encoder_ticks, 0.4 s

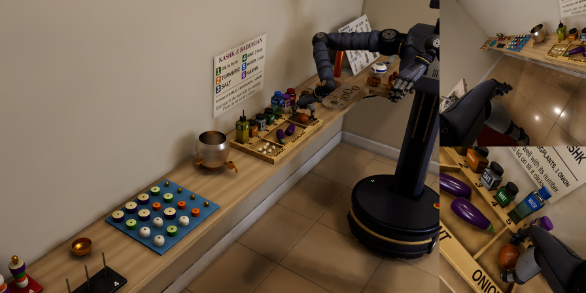R joints 64 76 -90 114 -138 92 -60, 414 -466 44, -8 -3 -100, 26 -97 0, 65, tips 15 6 124, 24 87 126, 6 86 126, -10 41 61, -22 40 56. L joints 86 18 -54 99 60 -101 45, 545 15 367, 0 0 -100, -93 37 0, 96, tips 15 12 123, 21 -106 124, 4 -106 125, -13 -107 122, -28 -104 102. Torso joints 676. Base. Camera 2352 484 1192, -67 -51 -53, -61 79 1
2774,2913,1024,3348,482,3095,1364,65,15,6,124,24,87,126,6,86,126,-10,41,61,-22,40,56,3023,2256,1436,3172,2730,893,2560,96,15,12,123,21,-106,124,4,-106,125,-13,-107,122,-28,-104,102,676,0,0,2048

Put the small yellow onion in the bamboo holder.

2800,2938,1047,3384,500,3121,1325,66,15,6,124,24,87,126,6,87,126,-10,41,64,-22,40,58,3023,2256,1436,3173,2730,893,2560,96,15,12,123,21,-106,124,4,-106,125,-13,-107,122,-28,-104,102,676,0,0,2048
